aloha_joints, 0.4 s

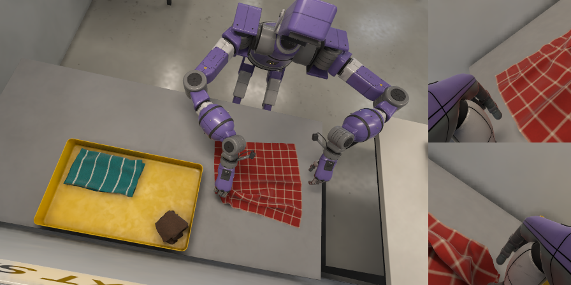R joints 117 31 -82 79 47 -65 57, 713 -122 847, 12 -1 -99, 99 -3 12, 17, tips 15 24 124, 15 69 125, 6 43 75, -10 40 66. L joints 135 60 -99 110 63 -65 59, 580 235 877, 0 0 -100, -100 -2 0, 25, tips 15 -20 124, 15 -75 125, 7 -44 75, -10 -40 66. Torso joints 291. Base. Camera 939 -240 1882, -38 4 -93, -20 97 12
[2.349, 1.050, -1.734, 1.925, 1.106, -1.142, 1.023, 0.26, 0.015, -0.020, 0.124, 0.015, -0.075, 0.125, 0.007, -0.044, 0.075, -0.010, -0.040, 0.066, 2.035, 0.533, -1.430, 1.377, 0.814, -1.137, 0.992, 0.18, 0.015, 0.024, 0.124, 0.015, 0.069, 0.125, 0.006, 0.043, 0.075, -0.010, 0.040, 0.066, 0.291, 0.000, 0.000, 0.000]

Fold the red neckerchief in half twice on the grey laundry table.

[2.350, 1.050, -1.734, 1.926, 1.106, -1.143, 1.022, 0.25, 0.015, -0.019, 0.125, 0.015, -0.074, 0.125, 0.007, -0.044, 0.075, -0.010, -0.040, 0.066, 1.996, 0.604, -1.470, 1.492, 0.428, -1.092, 1.296, 0.18, 0.015, 0.024, 0.125, 0.016, 0.069, 0.126, 0.006, 0.043, 0.074, -0.010, 0.041, 0.066, 0.291, 0.000, 0.000, 0.000]
